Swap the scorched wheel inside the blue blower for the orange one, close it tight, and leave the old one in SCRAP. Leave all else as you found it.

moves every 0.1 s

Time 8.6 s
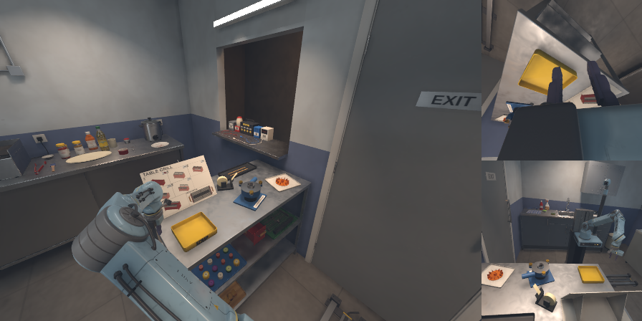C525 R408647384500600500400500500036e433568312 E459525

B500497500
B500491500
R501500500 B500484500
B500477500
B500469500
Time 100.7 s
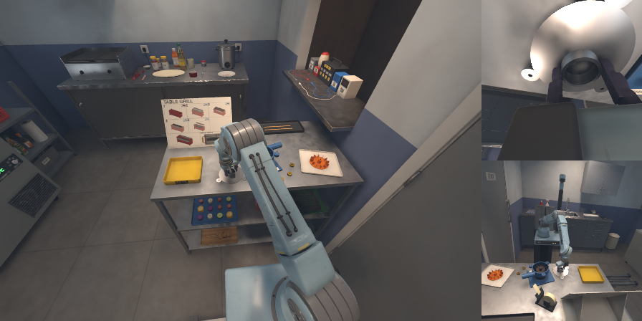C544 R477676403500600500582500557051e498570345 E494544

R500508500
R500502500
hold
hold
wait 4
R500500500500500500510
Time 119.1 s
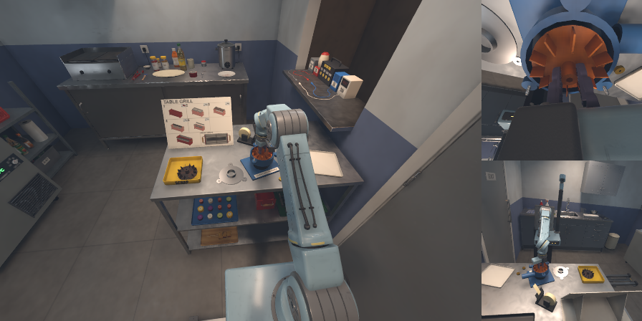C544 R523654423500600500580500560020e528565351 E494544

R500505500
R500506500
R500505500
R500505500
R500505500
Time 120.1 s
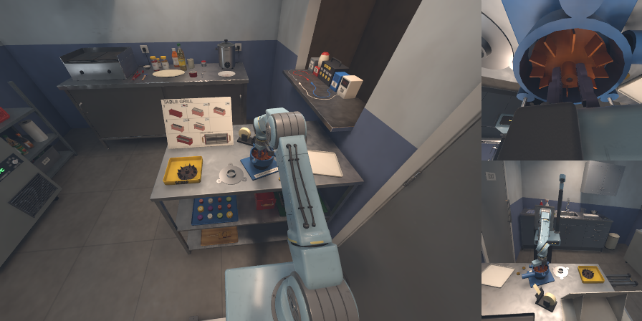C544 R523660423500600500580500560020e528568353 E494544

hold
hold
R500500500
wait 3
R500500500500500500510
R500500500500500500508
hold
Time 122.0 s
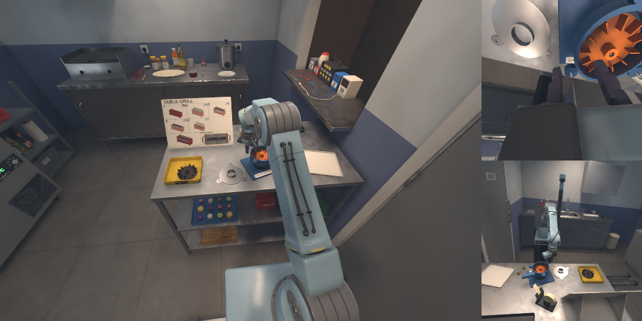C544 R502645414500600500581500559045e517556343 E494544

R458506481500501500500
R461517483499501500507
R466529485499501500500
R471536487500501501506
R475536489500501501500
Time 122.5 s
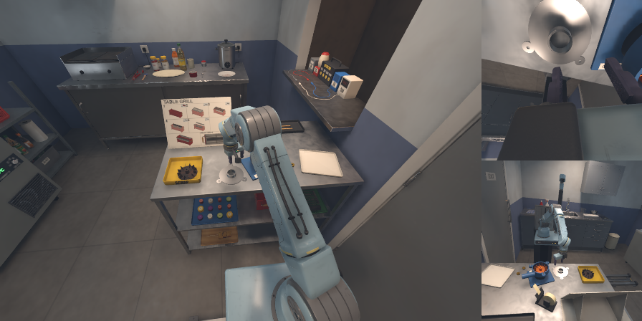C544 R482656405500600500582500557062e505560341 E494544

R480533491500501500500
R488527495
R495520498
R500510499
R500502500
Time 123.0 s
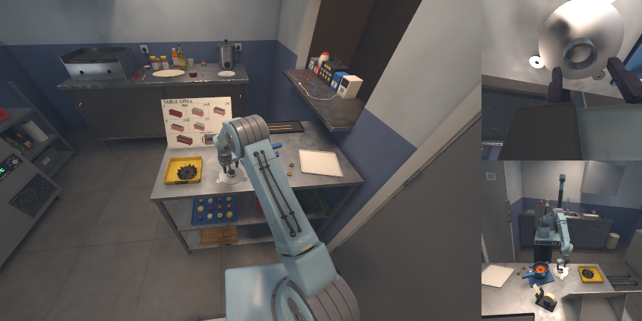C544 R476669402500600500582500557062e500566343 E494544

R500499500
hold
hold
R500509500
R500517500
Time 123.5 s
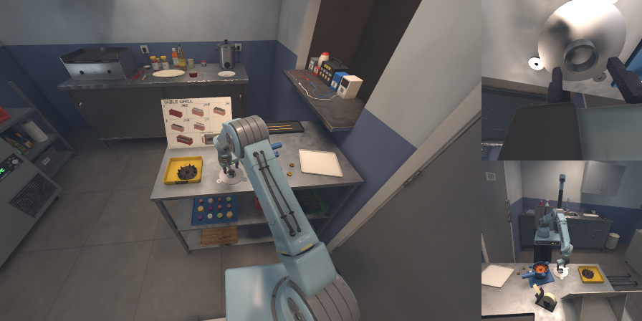C544 R476671403500600500582500557062e500567344 E494544

R500520500
R501516500500500500483
R502509501
R503503503
hold
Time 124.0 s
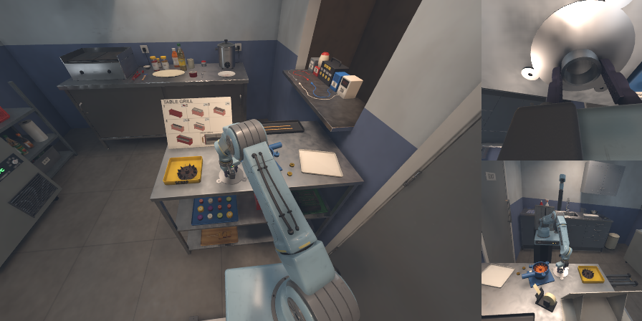C544 R477677403500600500582500557051e500571346 E494544

hold
R500500500500500500491
hold
hold
R500485500
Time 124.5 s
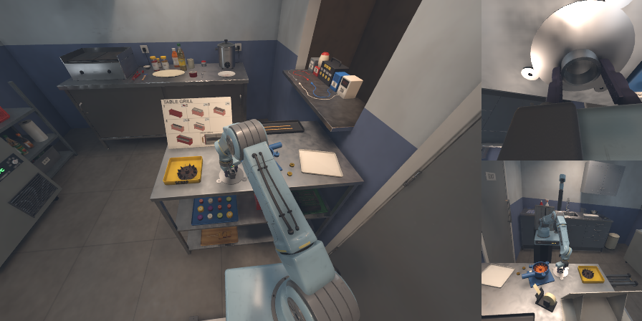C544 R477677403500600499582500557051e500571346 E494544

R501469500
R504455501501498500500
R508451503500496500500
R511448504500494500500
R514448505500493500500
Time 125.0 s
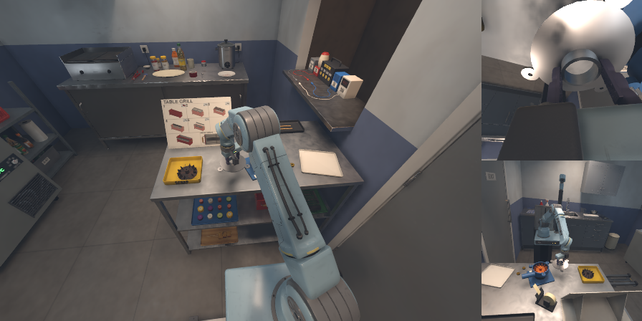C544 R481651404500600500578500562051e505558340 E494544

R521453508500492500500
R529463511500492500500
R539478515500493500500
R545493518500494500500
R550504520500493499500
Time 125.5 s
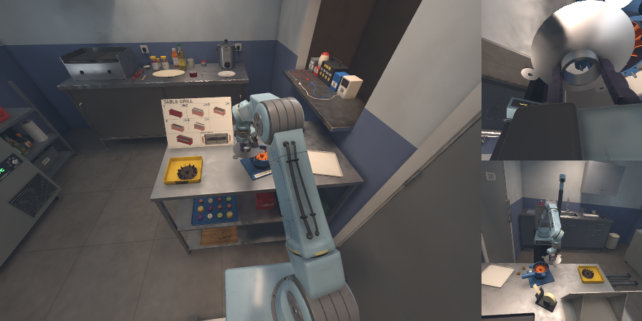C544 R501638412500600500569500572051e518552339 E494544

R548506518500493499500
R545506516500494500500
R539507515500495500500
R526510510501496500500
R511511504
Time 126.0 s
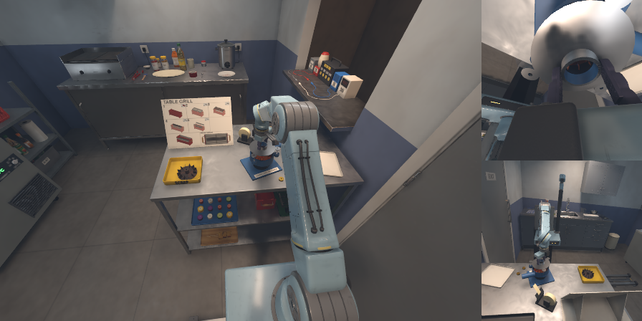C544 R520643419500600500561500579051e530557345 E494544

R503508501
hold
hold
hold
hold
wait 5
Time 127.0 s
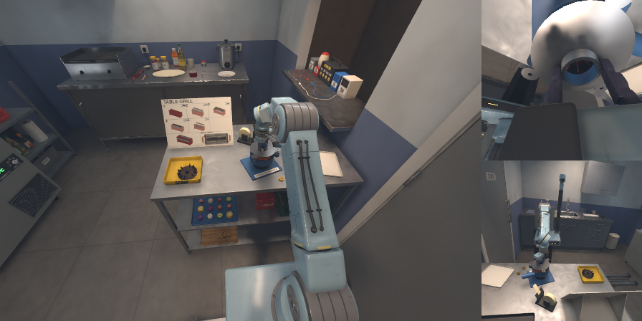C544 R521645420500600500561500579051e530558346 E494544

R500501500
R500504500500499500500
R499505500
R500505500
R500505500
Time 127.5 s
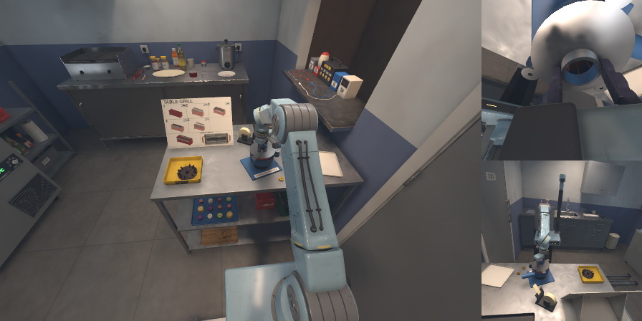C544 R521647420500600500561500580051e530559347 E494544

R500505500
R500505500
R500505500
R500505500e495502501
R500505500
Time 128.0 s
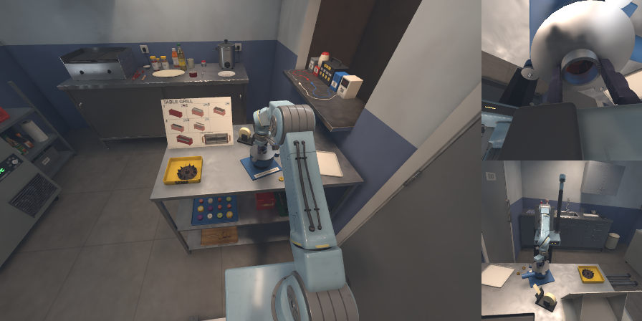C544 R521650420500600500561500579051e529560348 E494544

R499505499
R500505500
hold
hold
R500501500500500499510
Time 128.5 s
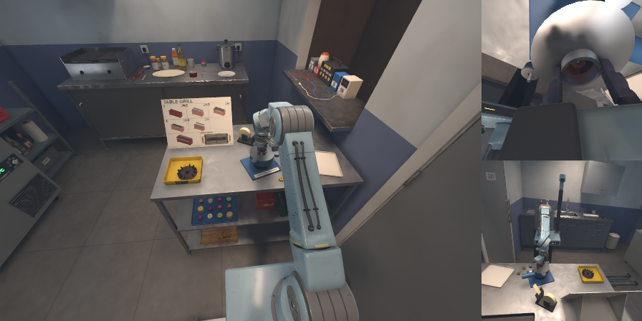C544 R521652420500600500561500580051e529561348 E494544

hold
R500501500500500500500
hold
R501499500
R500486499
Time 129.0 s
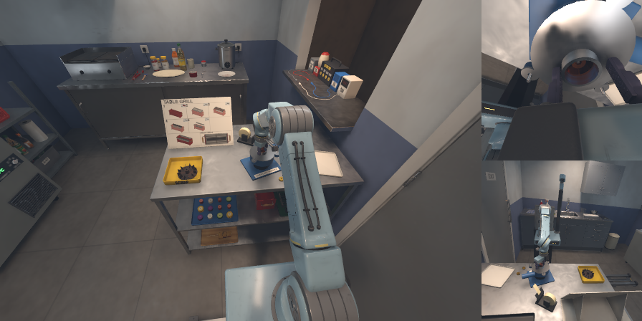C544 R521651419500600500561500580061e529561348 E494544

R503473498500501500495
R520473500500511500500
R541483504500522500491
R552490506500528500500
R553493505500529500496
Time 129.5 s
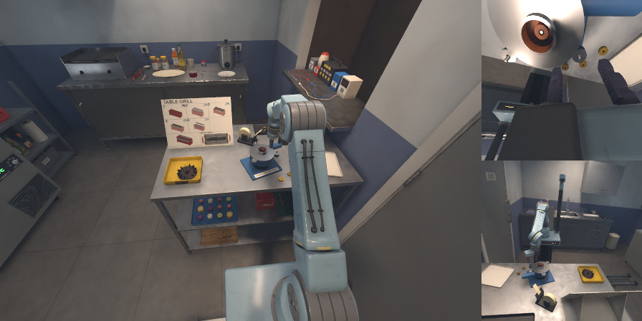C544 R538640421500600500584500555048e534557346 E494544

R550504505500528500500
R547517505500527500495
R538532504500528500500
R530543503500531500495
R525547503500530500500
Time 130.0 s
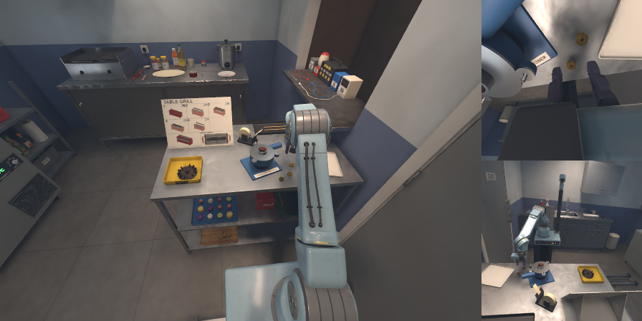C544 R560656423500600500600500502036e543565351 E494544

R522544503500526500500
R515536501500517500500
R507527501500508500500
R503515500500504500500
R501505500
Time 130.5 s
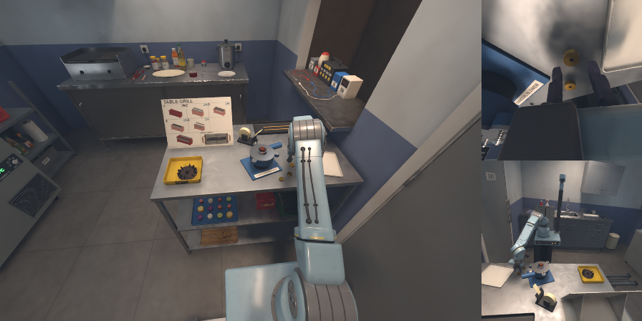C544 R566670424500600500598500479036e545576357 E494544

hold
hold
hold
R500503501500503500500
R500507501500506500500
R500510501500508500500
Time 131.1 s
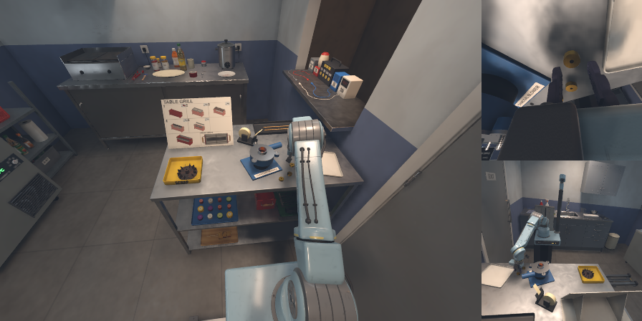C544 R566672424500600499597500475036e545578358 E494544

R500511501501508500500
R500513501501505500500
R500514501500502500483
R501509500
R502503499
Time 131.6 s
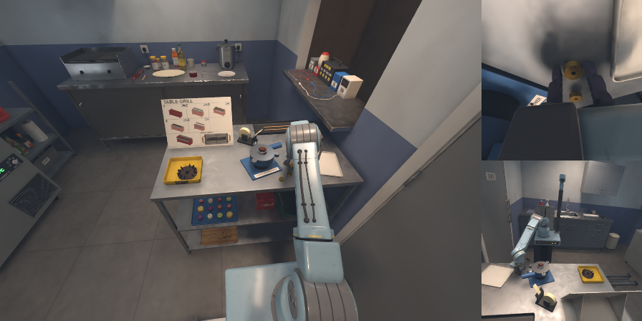C544 R566678424500600500594500467027e545582359 E494544

R502500499
hold
hold
R500484500500500500493
R498469501500496500504
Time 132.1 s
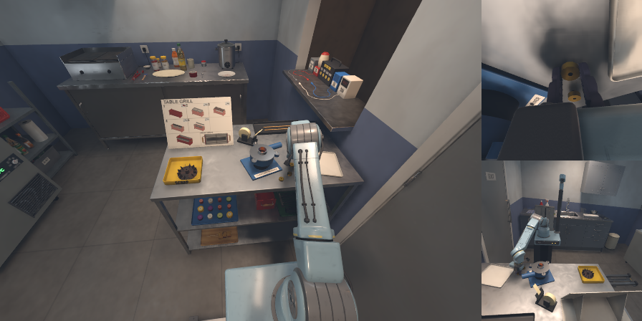C544 R566676424500600500594500467024e545580358 E494544

R490462503500479500500
R481464506500460500500
R477464508500450499500
R476465509500448499500
R474465509500447500500
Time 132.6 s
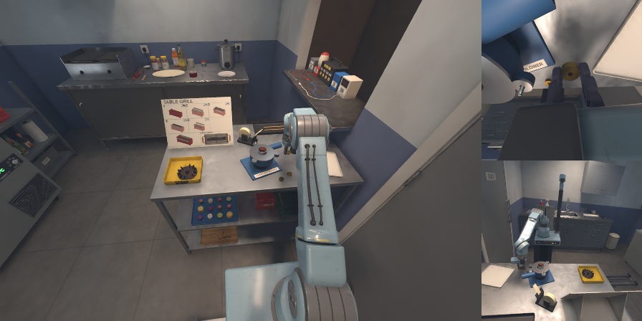C544 R557656427500600500593500537024e545570354 E494544

R475467509500448500500
R475470509500448500500
R472473510500447500500
R470479510500447500500
R467485511500447499500
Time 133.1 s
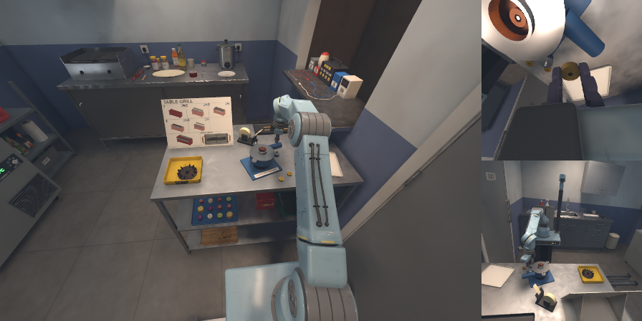C544 R542640433500600500520500598024e544569353 E494544

R464493513500447499500
R461500514500447500500
R462504514500450500500
R465506512500455500500
R477509508500469500500
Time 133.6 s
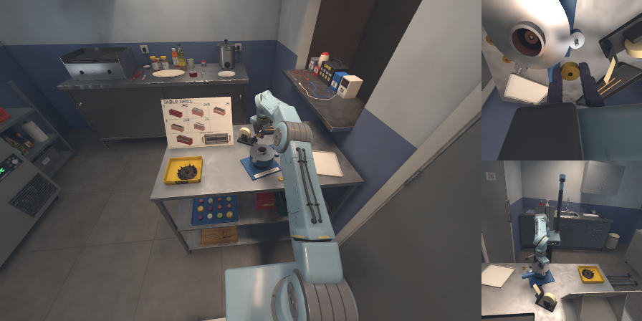C544 R522640440500600500431500573024e535581359 E494544

R490510504500485500500
R496507502500494500500
hold
hold
hold
hold
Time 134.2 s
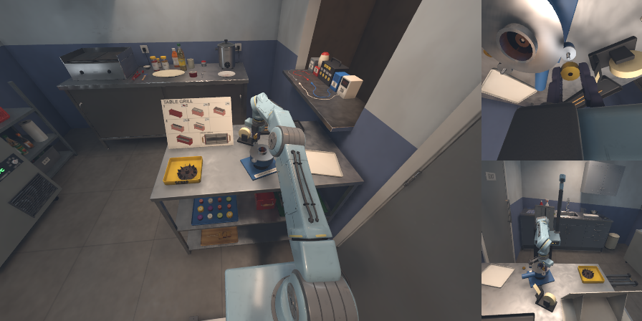C544 R519643441500600500422500562024e533585360 E494544

hold
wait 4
R501502500
R501504500
R501506500
R500506500
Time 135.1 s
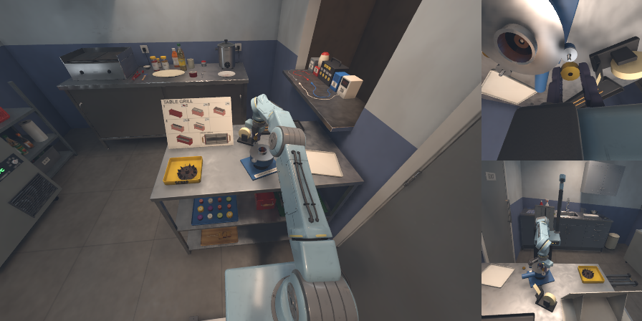C544 R519645441500600500422500562024e533585361 E494544

R500505500
R500505500
R500505500
R500505500
R500505500
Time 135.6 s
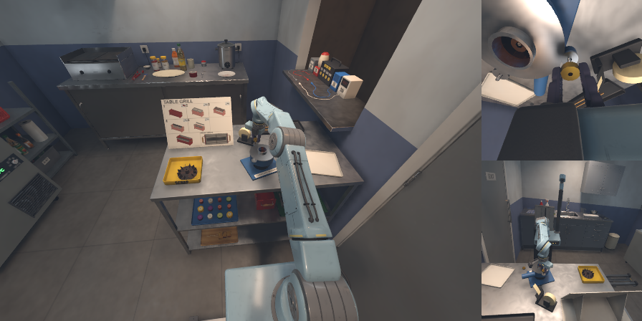C544 R519648441500600500422500562024e533586361 E494544

R500506500
R500506500
R500505500
R500505500
R500505500
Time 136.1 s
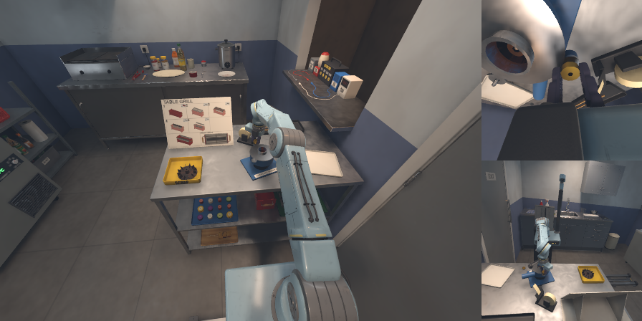C544 R519651441500600500422500562024e534587361 E494544

hold
R500501500
hold
hold
R500501499500514500500
R498501498500529501500
